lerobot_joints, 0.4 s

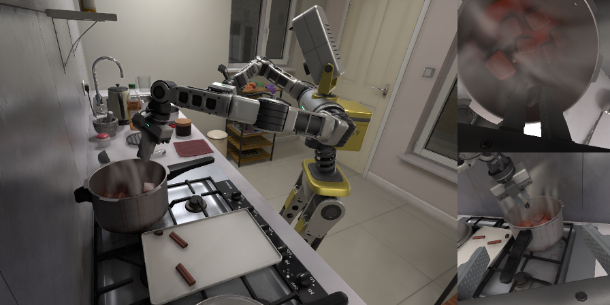R joints 116 31 -106 109 -133 18 67, 501 76 331, 53 80 -27, 84 -55 1, 110. L joints 110 35 -109 50 -83 76 75, 648 353 227, 35 10 -93, 83 -49 26, 16. Torso joints 459. Base. Camera 354 988 582, 5 -89 -45, -99 -8 6
{"right_j1.pos": 116.2, "right_j2.pos": 30.9, "right_j3.pos": -106.0, "right_j4.pos": 108.8, "right_j5.pos": -133.5, "right_j6.pos": 17.8, "right_j7.pos": 67.4, "right_grip.pos": 100, "left_j1.pos": 109.7, "left_j2.pos": 35.1, "left_j3.pos": -109.1, "left_j4.pos": 49.9, "left_j5.pos": -83.3, "left_j6.pos": 75.9, "left_j7.pos": 75.4, "left_grip.pos": 14, "t1.pos": 458.8, "forward.pos": 0.0, "left.pos": 0.0, "turn_left.pos": 0.0}

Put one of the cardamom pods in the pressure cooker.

{"right_j1.pos": 116.2, "right_j2.pos": 30.9, "right_j3.pos": -106.0, "right_j4.pos": 108.8, "right_j5.pos": -133.4, "right_j6.pos": 17.6, "right_j7.pos": 67.4, "right_grip.pos": 100, "left_j1.pos": 100.4, "left_j2.pos": 28.2, "left_j3.pos": -108.2, "left_j4.pos": 38.4, "left_j5.pos": -84.1, "left_j6.pos": 67.5, "left_j7.pos": 70.4, "left_grip.pos": 13, "t1.pos": 458.8, "forward.pos": 0.0, "left.pos": 0.0, "turn_left.pos": 0.0}
